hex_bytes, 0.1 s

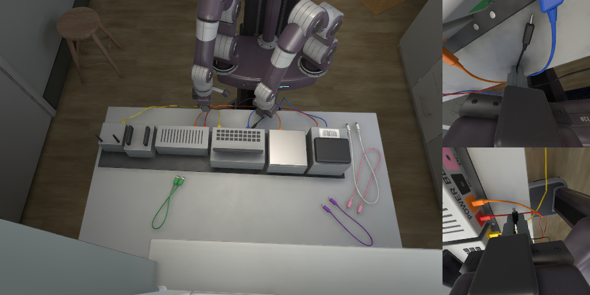R -85 1062 657, 0 100 -1, 6 1 100, 10. L 167 1121 656, 12 98 15, -76 -1 65, 3. Base. Camera 1139, -2 91 41, 100 2 0

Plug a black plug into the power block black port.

800800800800800800FFF7BB7C680A80F7EC86BFEE800800800
